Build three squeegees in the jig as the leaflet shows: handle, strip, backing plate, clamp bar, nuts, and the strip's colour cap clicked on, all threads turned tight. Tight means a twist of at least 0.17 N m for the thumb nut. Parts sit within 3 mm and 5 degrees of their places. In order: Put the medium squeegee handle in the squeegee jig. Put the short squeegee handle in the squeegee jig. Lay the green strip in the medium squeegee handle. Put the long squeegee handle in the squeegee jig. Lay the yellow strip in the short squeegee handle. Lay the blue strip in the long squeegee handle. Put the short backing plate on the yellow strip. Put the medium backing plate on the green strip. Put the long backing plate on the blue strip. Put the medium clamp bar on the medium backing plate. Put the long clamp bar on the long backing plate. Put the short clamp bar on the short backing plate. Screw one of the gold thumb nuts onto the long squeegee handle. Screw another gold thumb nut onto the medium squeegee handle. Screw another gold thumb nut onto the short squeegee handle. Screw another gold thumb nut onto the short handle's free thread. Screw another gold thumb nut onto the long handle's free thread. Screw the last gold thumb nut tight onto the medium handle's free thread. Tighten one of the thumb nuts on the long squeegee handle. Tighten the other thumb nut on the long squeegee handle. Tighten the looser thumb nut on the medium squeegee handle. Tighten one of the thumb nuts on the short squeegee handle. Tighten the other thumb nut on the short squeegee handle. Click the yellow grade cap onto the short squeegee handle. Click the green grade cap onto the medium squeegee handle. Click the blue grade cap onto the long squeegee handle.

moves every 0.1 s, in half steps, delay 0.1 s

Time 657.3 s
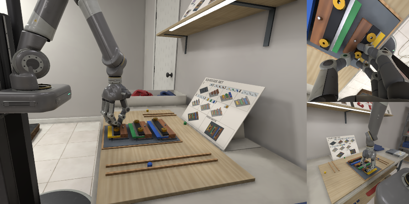C513 R458566432501600501422501437018t500480675i530506677m500521678r470506677e404415445

R500500500500600503500
R500502500498562501500
Rt500501500i500501500r500501500
R499502498500502500500
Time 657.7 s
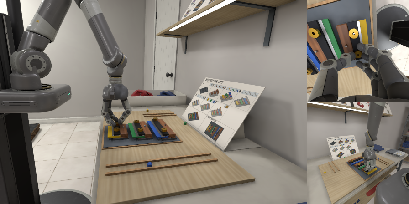C513 R458566432500600500400500501017t500481674i530506677m500520678r470506677e404416452

hold
Rm500496499
Rm500499500
Rt500499500m500501500
Rt500498500i500502500m500502500r500502500
Rt500496500i500504500m500504500r500504500
Rt500495500i500505500m500505500r500505500
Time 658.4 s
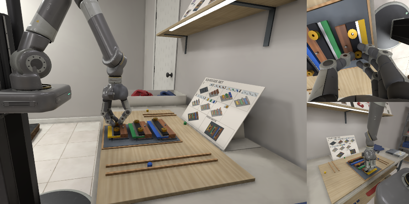C513 R458566432501600500400501502019t500479675i530507677m500521678r470507677e403416452

Rt500492500i500514501m500505500r500515501
Rt500495501i500513501m500501500
Rt500499501m500498500r500511501
Ri500505501m500498500
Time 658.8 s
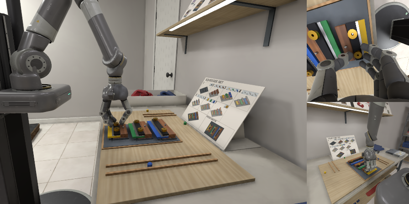C513 R458566432500600500400500502031t500472675i530519677m500526678r470519677e404417452

hold
hold
Ri500501500
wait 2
Rt500505500i500495500m500495500r500495500
hold
Rt500505500i500495500m500495500
